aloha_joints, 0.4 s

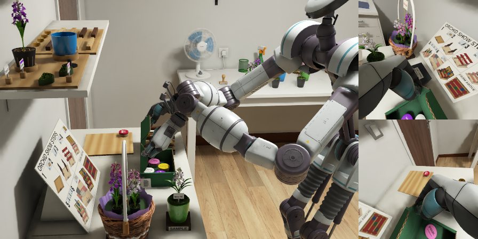R joints 56 31 -39 108 5 -100 140, 802 -218 174, 70 25 -68, 7 -96 -28, 0, tips 20 48 152, 25 68 154, 9 54 81. L joints 71 23 -54 95 19 -90 130, 852 24 174, 46 -49 -74, -44 -85 28, 0, tips 19 -47 151, 25 -67 154, 9 -54 80. Torso joints 511. Base. Camera 1151 1483 936, -26 -88 -39, -96 28 1
[1.239, 0.399, -0.951, 1.656, 0.339, -1.565, 2.273, 0.00, 0.019, -0.047, 0.151, 0.025, -0.067, 0.154, 0.009, -0.054, 0.080, 0.972, 0.544, -0.673, 1.878, 0.087, -1.741, 2.447, 0.00, 0.020, 0.048, 0.152, 0.025, 0.068, 0.154, 0.009, 0.054, 0.081, 0.511, 0.000, 0.000, 0.000]

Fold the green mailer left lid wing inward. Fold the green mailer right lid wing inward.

[1.229, 0.384, -0.954, 1.677, 0.325, -1.599, 2.306, 0.00, 0.025, -0.056, 0.149, 0.026, -0.058, 0.150, 0.009, -0.056, 0.078, 0.957, 0.524, -0.691, 1.897, 0.036, -1.752, 2.509, 0.00, 0.025, 0.056, 0.149, 0.027, 0.056, 0.150, 0.009, 0.056, 0.079, 0.511, 0.000, 0.000, 0.000]
